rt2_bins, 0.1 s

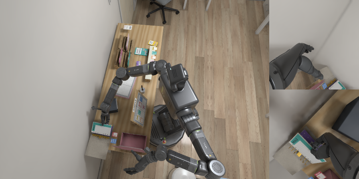R 613 -75 69, 40 74 -54, -4 -58 -82, 0, tips 15 41 123, 21 53 125, 6 51 125, -13 49 122, -28 49 109. L 464 324 465, 62 -54 -58, -64 -77 2, 96, tips 15 12 123, 21 -106 124, 4 -106 125, -13 -107 122, -28 -104 102. Base. Camera 385 420 1705, -8 -40 -91, -94 33 -6

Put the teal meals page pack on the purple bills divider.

0 128 128 128 128 128 128 255 128 128 128 128 128 128 128 128 128 128 128 128 128 128 128 128 128 128 128 128 128 0 128 128 128 128 128 128 128 128 128 128 128 128 128 128 128 128 128 128
